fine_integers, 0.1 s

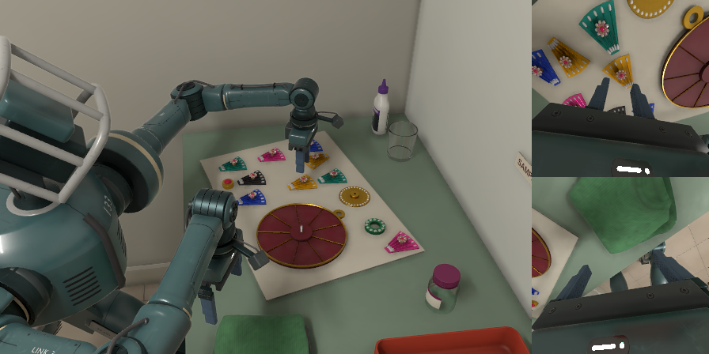R 349 45 153, 0 0 -100, 0 -100 0, 110. L 347 574 74, -1 -1 -100, 0 -100 1, 38. Base. Camera 672 -567 963, -28 73 -62, 94 33 -3
34921,4523,15264,31414,-1,5,11000,34677,57420,7420,31311,20,-80,3823,0,0,0

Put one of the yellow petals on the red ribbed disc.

34921,4514,15259,31414,-2,4,11000,34934,57312,5820,31307,0,-22,3823,-13,-3,0
